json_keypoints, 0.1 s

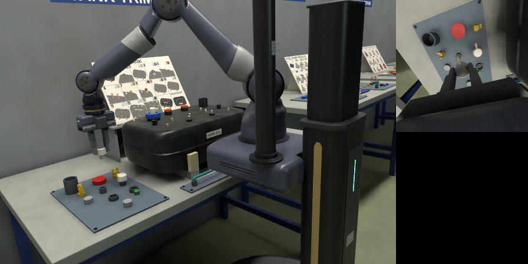R 422 395 149, 0 0 -100, 0 -100 0, 30. Base. Camera -521 791 447, 73 -64 -26, -67 -74 -7
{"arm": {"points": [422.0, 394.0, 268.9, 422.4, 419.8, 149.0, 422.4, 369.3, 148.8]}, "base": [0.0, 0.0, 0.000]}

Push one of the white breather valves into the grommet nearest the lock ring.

{"arm": {"points": [431.7, 363.0, 313.4, 431.8, 373.7, 193.4, 431.7, 352.3, 193.4]}, "base": [0.0, 0.1, 0.000]}
